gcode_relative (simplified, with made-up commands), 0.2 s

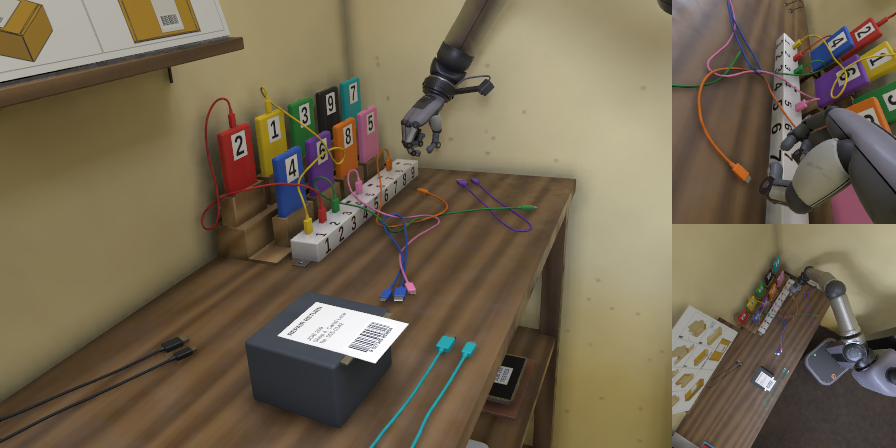R 3 -632 78, 1 1 -100, 99 -17 1, 8, tips 14 25 91, 15 54 92, 6 37 63, -8 34 56. Base. Camera 894 117 419, -61 -70 -38, -73 68 -8

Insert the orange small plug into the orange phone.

G91 G1 X0.7 Y0.0 Z-30.7 A0.0 B0.0 C0.0 S8.7
